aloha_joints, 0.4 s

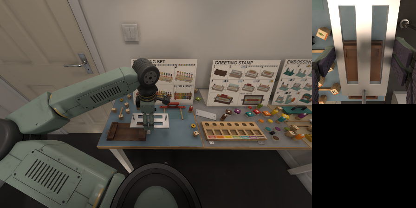R joints -76 101 66 135 65 98 28, 531 30 131, 0 -1 -100, -100 2 0, 82. Torso joints 608. Base. Head 0 46. Camera 237 0 538, 70 0 -72, 0 -100 0
[-1.332, 1.768, 1.153, 2.357, 1.133, 1.704, 0.493, 0.68, 0.608, 0.000, 0.000, 0.000, -0.001, 0.799]

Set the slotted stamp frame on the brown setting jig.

[-1.479, 1.781, 1.151, 2.304, 1.133, 1.725, 0.674, 0.58, 0.608, 0.000, 0.000, 0.000, -0.001, 0.799]
